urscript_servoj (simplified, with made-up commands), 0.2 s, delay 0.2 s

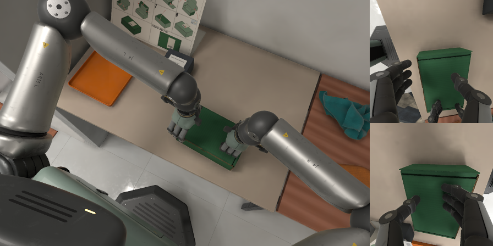R joints 106 37 -113 116 -64 -2 -19, 510 -131 100, 17 12 -98, -98 -10 -18, 45, tips 0 -32 145, 23 29 146, 0 31 146, -23 31 146. L joints 116 15 -114 113 -64 12 -2, 459 31 136, 6 -1 -100, 99 -14 6, 82, tips 0 50 145, 23 -49 147, 0 -49 147, -23 -49 147. Torso joints 681. Base. Camera 186 -109 942, 32 17 -93, 53 -85 2
right: servoj([1.8505, 0.6466, -1.9680, 2.0182, -1.1121, -0.0378, -0.3352])
right: rq_move(163)
right: set_thumb([0.000, -0.032, 0.145])
right: set_index([0.023, 0.029, 0.146])
right: set_middle([0.000, 0.031, 0.146])
right: set_ring([-0.023, 0.031, 0.146])
left: servoj([2.0171, 0.2569, -1.9947, 1.9726, -1.1206, 0.2173, -0.0271])
left: rq_move(90)
left: set_thumb([0.000, 0.050, 0.145])
left: set_index([0.023, -0.049, 0.147])
left: set_middle([0.000, -0.049, 0.147])
left: set_ring([-0.023, -0.049, 0.147])
set_torso([0.681])
set_base([0.000, 0.000, 0.0000])

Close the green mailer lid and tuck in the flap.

right: servoj([1.8363, 0.6466, -1.9743, 2.0148, -1.1015, -0.0519, -0.3408])
right: rq_move(162)
right: set_thumb([0.000, -0.033, 0.145])
right: set_index([0.023, 0.034, 0.147])
right: set_ring([-0.023, 0.032, 0.146])
left: servoj([2.0395, 0.2604, -2.0004, 1.9803, -1.1123, 0.2382, -0.0242])
left: set_thumb([0.000, 0.051, 0.145])
set_base([0.000, 0.000, 0.0002])
